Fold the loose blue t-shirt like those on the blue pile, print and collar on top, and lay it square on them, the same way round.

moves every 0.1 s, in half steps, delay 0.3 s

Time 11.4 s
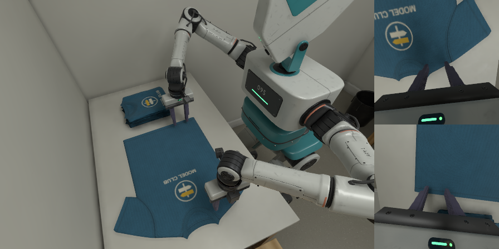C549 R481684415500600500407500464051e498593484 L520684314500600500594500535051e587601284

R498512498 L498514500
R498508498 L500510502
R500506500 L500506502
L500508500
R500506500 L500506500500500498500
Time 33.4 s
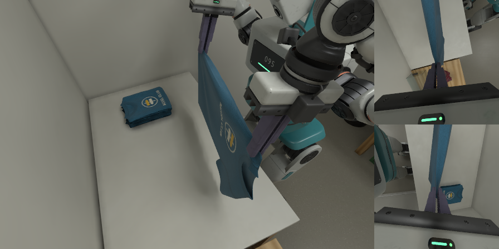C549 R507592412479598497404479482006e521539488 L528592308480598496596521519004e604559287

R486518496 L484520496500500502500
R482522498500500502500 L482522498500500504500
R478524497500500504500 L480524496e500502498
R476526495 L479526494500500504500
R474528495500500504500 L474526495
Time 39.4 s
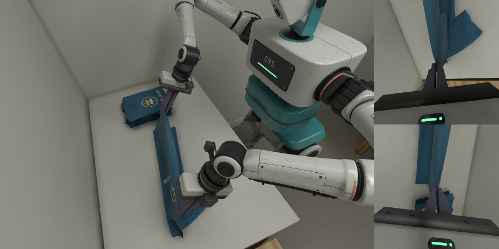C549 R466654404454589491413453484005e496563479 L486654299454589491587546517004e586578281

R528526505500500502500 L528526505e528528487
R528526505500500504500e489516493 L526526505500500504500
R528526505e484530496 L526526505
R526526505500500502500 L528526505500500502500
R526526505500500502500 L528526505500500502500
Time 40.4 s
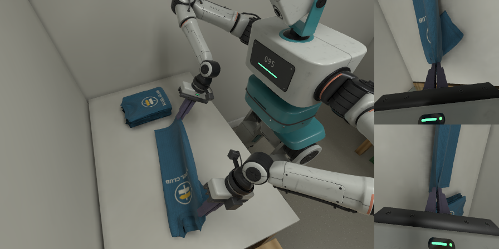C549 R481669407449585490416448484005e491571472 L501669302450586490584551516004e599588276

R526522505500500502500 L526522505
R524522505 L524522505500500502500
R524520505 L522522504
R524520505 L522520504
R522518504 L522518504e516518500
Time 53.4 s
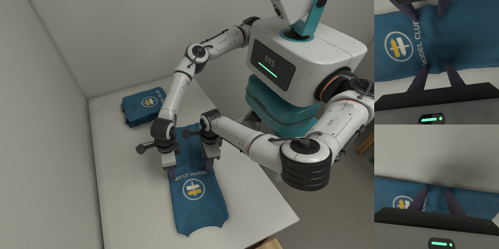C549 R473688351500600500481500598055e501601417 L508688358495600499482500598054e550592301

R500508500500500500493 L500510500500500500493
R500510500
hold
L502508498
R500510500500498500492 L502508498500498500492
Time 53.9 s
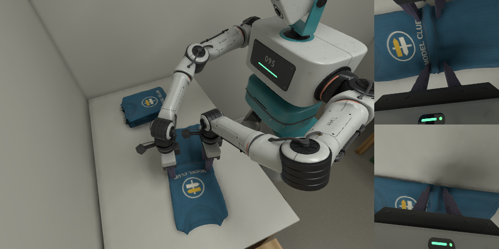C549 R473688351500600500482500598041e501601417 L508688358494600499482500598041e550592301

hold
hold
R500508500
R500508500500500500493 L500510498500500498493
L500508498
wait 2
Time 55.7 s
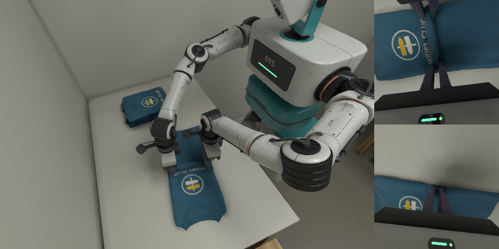C549 R473688351500600500481500598014e501601418 L508688358494600499481499598013e551592300

hold
R500508500 L502508498500500500495
L502506498500500500495
hold
L500508498
hold
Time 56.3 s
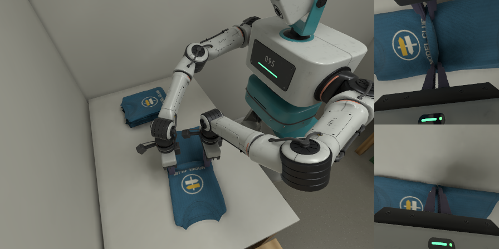C549 R473688351500600500481500598009e501601418 L508688358494600500482499598008e550592300

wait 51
R500500500 L502502500
R500494500502500498500 L502496500498498498500
R500488502 L500490500
R500484502 L500482502
R500478502 L500478502
R500478502 L500478502
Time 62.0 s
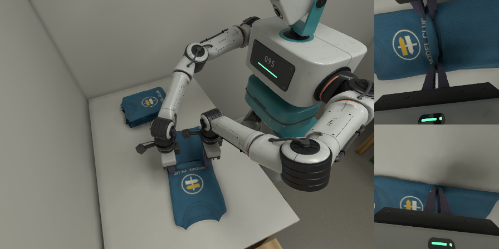C549 R473687351500600500481500598009e501601418 L508688358495600499481500598008e550592301

R498476502 L500478502
R500474502 L500474502
R500472502 L500472502
R500470502 L500472502
R500470502 L500470504
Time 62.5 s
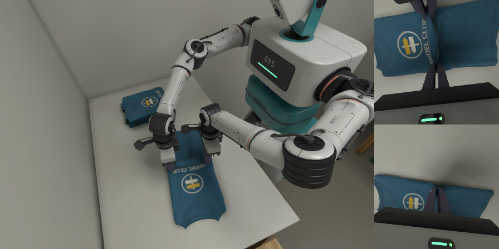C549 R472682352501600500481500598009e500597419 L508682358495600499481500598008e551589301

R498468504 L500468504
R498468504 L500468504
R500466504 L500466504
R500464504 L498464504
R500464504 L500464504
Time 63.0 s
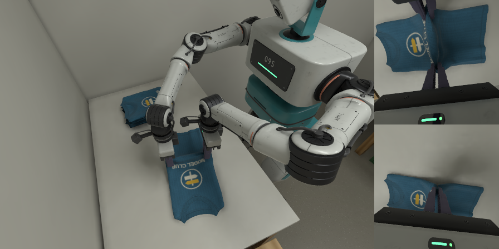C549 R472673352500600500481500598009e499592420 L508674359495600499481500598008e552585300

R500462504 L500462504
R500462504 L500460504
R497460506500502500500 L499460506
R497458506 L498458504
R499456506 L498458504498500500500e505472509
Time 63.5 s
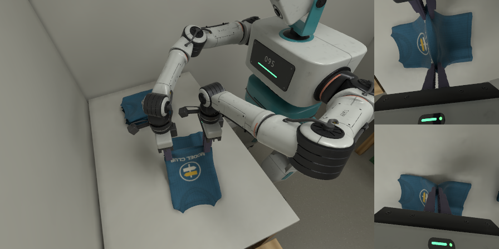C549 R472663353500600500481500598009e499586422 L508663360495600499481500598008e553580301

R499458506498500498500 L497456506498502500500
R497456508496502498500 L499456506498502500500
R497456506 L499456506498502500500
R497456506498502500500 L497456506498502500500
R497456508498502500500 L498458504496502500500
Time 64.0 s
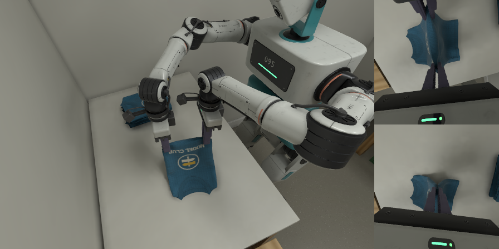C549 R472651355501600500482500598009e499580425 L507651362495600498482501598008e554574303

R497456508496502498500 L498458504496502500500
R497458508496504498500 L498458504496502500500
R493458507496506500500 L496458502494504499500
R491456507494506499500 L492456499494506501500
R485456508492510499500 L486456496492510499500
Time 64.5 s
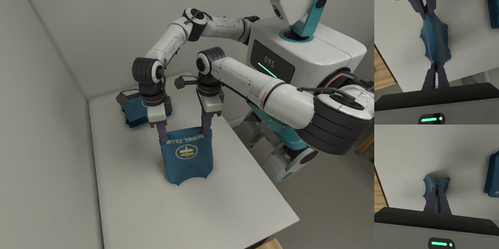C549 R471639357502600497484504599009e499574428 L507639363495600495484504599008e555568306

R479456508490514499500 L481456492490514499500
R475458507488516499500 L475458489488516501500
R471460507486518498500 L474460485486518500500
R471466505486518498500 L472466483484518500500
R469472505486518498500 L470472480486518502500
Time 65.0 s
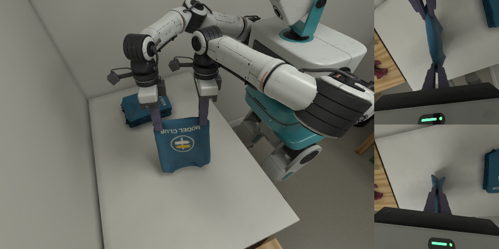C549 R468627359502599490492510599009e499570433 L504627362495599489492511599008e554563311

R471480503486516500500 L470480478486518502500
R474486499486514502500 L472486479486516502500
R474488499488514503500 L472488481486516502500
R474488499488516501500 L470490480486516502500
R472490497486516502500e495492524 L470492478486516502500
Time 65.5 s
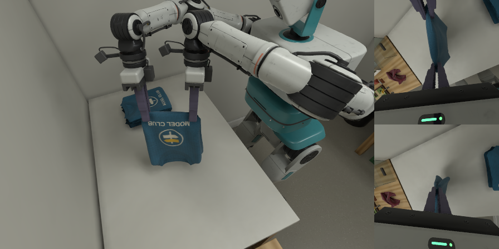C549 R460618360500597476509524597008e497567440 L496618357491597477508524597008e552560317

R472492497486514502500 L468490478487514505500
R472492497486514502500 L468490478487514505500
R472492495488514503500 L468492480485516504500
R470494497487514505500 L466494480485516504500
R470494497487514505500 L466494478487514505500
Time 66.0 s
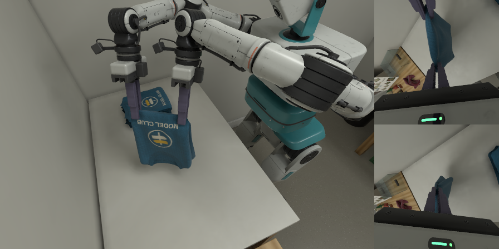C549 R453615360494594465521535591008e496566446 L489616352486593467520535591008e550559321

R472494495487512505500 L466494478487514505500
R473496493487512505500 L466494478487514507500
R472496495487512505500 L466496478487512507500
R475496493487512505500 L468496480487512505500e502496502
R475496493489512505500 L468496480489514505500e502496500
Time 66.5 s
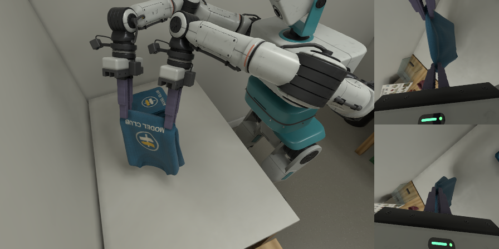C549 R444613359485588454532548582008e494567452 L478613346476587458532548582008e549559323

R475496493489512505500 L470496480489512507500
R477498491489510505500 L472498481489510507500
R479498494489510505500 L472498483489512505500
R479498494491510505500 L472498483491510505500
R479498494491508505500 L474498483491508507500
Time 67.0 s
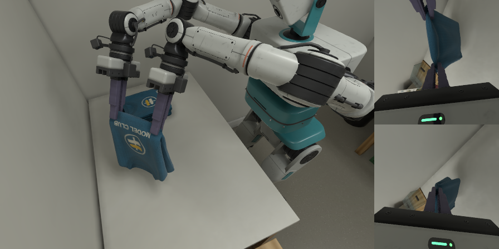C549 R437612357476581447538558572008e493567455 L469612340466581452538558572008e549559323

R483500494493508505500 L478500483491510505500
R483500494493508505500 L480500486493510505500
R485498492493506505500 L481500488493508505500
R489500495494506503500 L483500490494506503500
R492500499 L489498495
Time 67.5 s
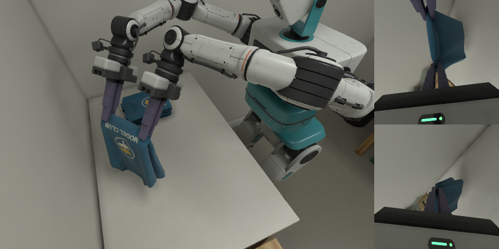C549 R431612355467576443541565563008e493568457 L462612335458575449541566563007e549560322

hold
hold
L502500500
hold
hold
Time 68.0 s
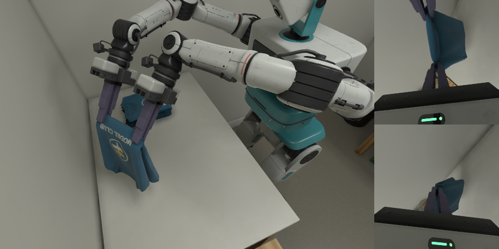C549 R428612354463572441542569559008e492568457 L458612333453572448542569559007e548561322

hold
hold
hold
hold
hold
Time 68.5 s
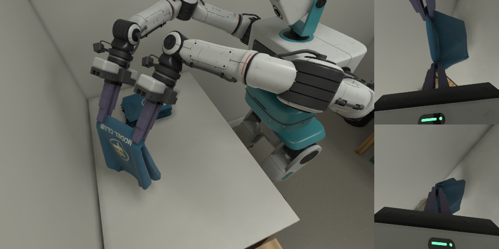C549 R428612354463572441542569559008e492568457 L458612333453572448542569559007e549561321

hold
hold
hold
hold
hold
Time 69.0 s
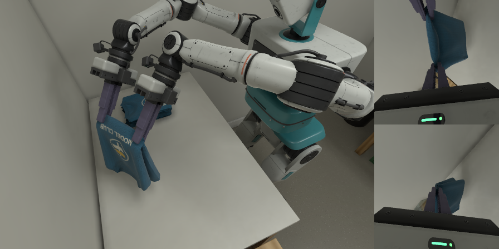C549 R428612354463572442542569559008e492568457 L458612333453572448542569559007e549561321

hold
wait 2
B500500498
B501500490
B501500477
L498500502 B502500464
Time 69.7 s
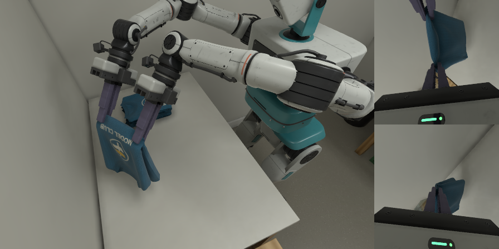C549 R428612354463572442542569559008e492568457 L458612333453572448542569559007e549561321

R500498504 B503500453
R500500504 L500500504 B503500443
B504500435
R500500504 B504500430
B504499428
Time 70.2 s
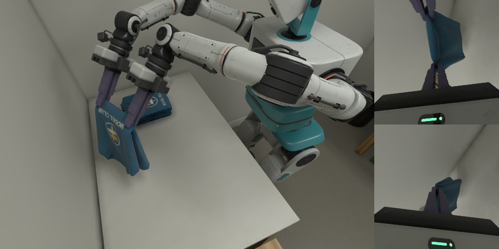C549 R421612376456572447549569553008e497568467 L448612351447572455549569553007e538561327

B504499428
L500498502 B504500431
L500500500500502500500 B504500436
R500498498 L500500498 B503500443
B503500453
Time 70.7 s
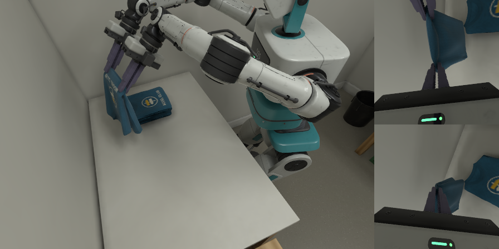C549 R415612425443572461562569538008e513568492 L435612394437572470561569538007e515561346

R500498498 B502500464
R498500496 L500500496 B501500476
B501500489
R500500496 L500498496
L498500498
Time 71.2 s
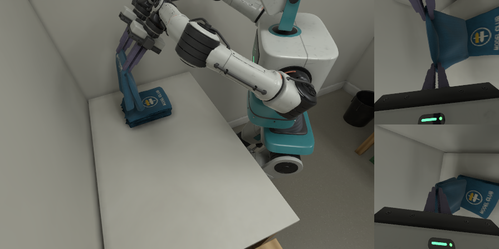C549 R419612456437572471567569526008e529568507 L432612423433572482567569526007e501561363

L500500500500500500500
hold
L500500500
hold
hold
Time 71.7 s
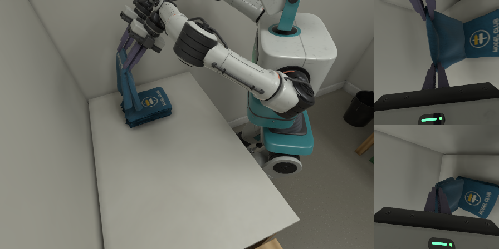C549 R419612459436572473568569525008e531568508 L432612425432572484567569525007e500561364

hold
hold
hold
hold
hold
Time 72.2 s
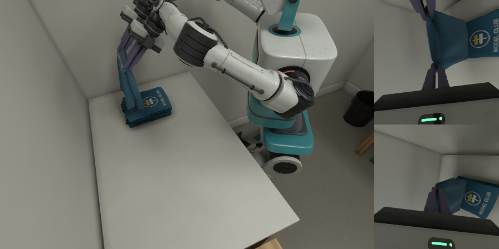C549 R419612459436572473568569525008e531568508 L432612425432572484567569525007e500561364

hold
R496500498500498502500 L496500498500500502500
R491500495500498504500 L490500497
R487500492498500504500 L487500494498498504500
R487500492498500504500 L487498492
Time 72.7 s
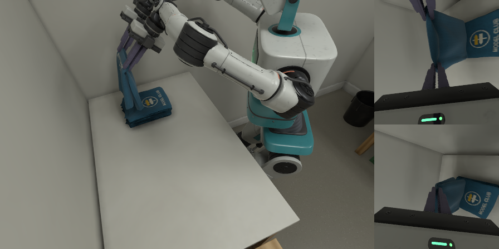C549 R419612459436572472568569525008e531568508 L432612425432572484567570525007e500561364

R485500492497500506500 L487498492497500506500
R483500492497500506500 L485500492
R481500492497500506500 L483502492497500506500
R481500490499498506500 L481500492497500506500
R481500490499498506500 L481500490497500506500
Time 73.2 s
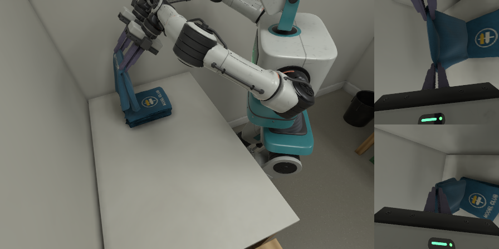C549 R415612457434569471564573524008e529570507 L428612423430569482564572525007e500561364

R479500490497500506500 L479500488497500508500
R477500489497500508500 L477500489497500508500
R475500487497500508500 L477500489497500508500
R475502489497500508500 L477500489497500508500
R475502489497500508500 L475502487497500508500
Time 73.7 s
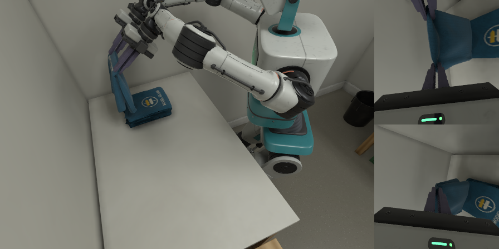C549 R410612454430565469560576524008e526573504 L423612420426564480560577524007e499562364

R473500487497500508500 L473502487497500508500
R471502487497498508500 L473502487495500507500
R468506484495498509500 L471506487495498509500
R467512486495500509500 L469510486497498510500
R475516489497500508500 L475514489497500508500
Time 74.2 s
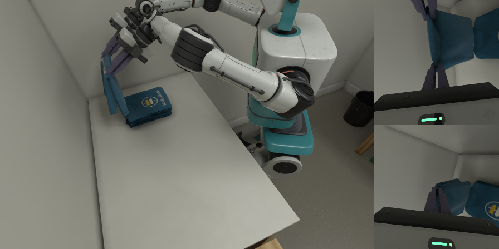C549 R402612451426559467554581522008e523577499 L416612417422558478554581522007e498564363

R487516494 L487516494
R502520500 L504520500
R517522506500500500500 L517524506500500500500
R525524511500500498500 L525524509500500498500
R527520511500500496500 L529522511500500496500
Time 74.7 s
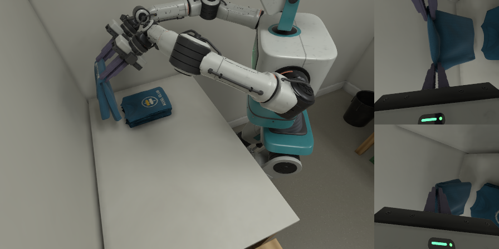C549 R396616448423553465549585520008e520584494 L410616414419553476549585520007e497567364

R527518511500500496500 L529518511500500496500
R529518513502500496500 L529516513500500496500
R529514513 L529516513500500496500
R529514511500500496500 L529514511
R529516511 L529514513500500498500
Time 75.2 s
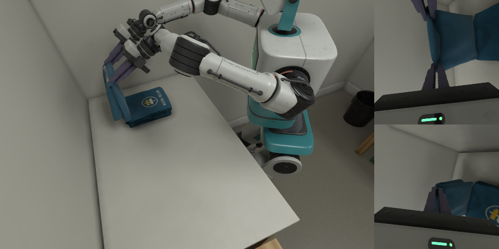C549 R403622451424556465552583521008e523582502 L417622417420555477552583521007e496568364

R529514511502498496500 L527514513502500496500
R527516513 L525516511
R525516511500500496500 L525518509500500496500
R525518511500500496500 L525518511
R523518509502500496500 L523516511500500498500
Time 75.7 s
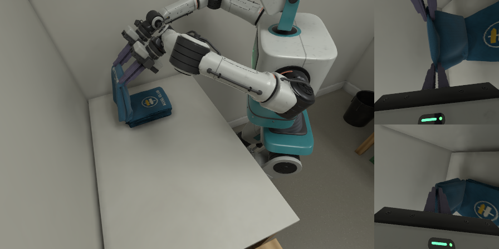C549 R411627454426558466554581522008e527578509 L425626421422558478554581522007e497568366

R523516509 L521516508500500498500
R521516508500500496500 L521518508500500496500
R521518508 L521518508
R521520508 L521518508500500498500
R519516508500500498500 L519516508
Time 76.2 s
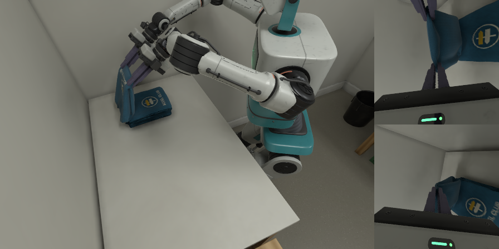C549 R418631457428561467556580523008e531575514 L431631423424560478556579523007e496569367

R517514508502500496500 L517516508500500498500
R515516506 L515516506
R515516506500500498500 L515514506502500498500
R515514506500500498500 L513514506e501498506
R513512506 L513514506500500498500
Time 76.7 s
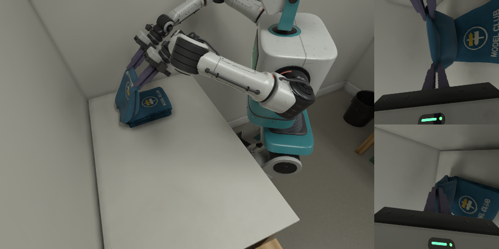C549 R423636459429563467558578524008e533574517 L437636426425562478558578524007e496570369

R512512503500500498500 L511512505
R509512505 L509510505500500498500
R509510505 L510510503
R508508503 L508508503
L504504502
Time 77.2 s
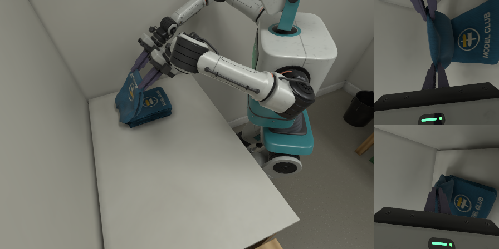C549 R427640460430564468559577524008e535574519 L440640427426563479559577525007e496571371

hold
hold
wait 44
R504504500502500498500 L504504500500502498500
R508508503502500496500 L508508501500502496500
R510510503502500496500 L510510503501502494500
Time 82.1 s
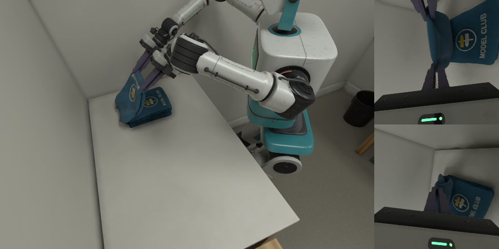C549 R428641461430564468559577524008e536574520 L442641428426564479559577525007e496571372

R511512505502500496500 L511512505501500494500
R513514506503500494500 L513514506502500496500
R515516508501500494500 L515516506502500496500
R515518508503500494500 L515518506501500494500
R517520508503500494500 L517518508501500492500
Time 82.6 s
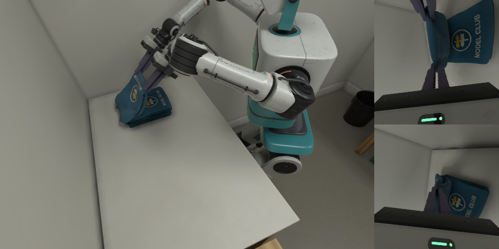C549 R430644462432567469562574526008e536573520 L444644428428567480562574525007e496572372

R519520506503500494500 L519520508503500492500
R519520508503500492500e503514510 L519522508503500492500
R517520508503500492500e504520515 L519522508503500492500
R519524510503500492500e505516513 L519522508503500492500
R521524508503500492500 L521524508503500492500
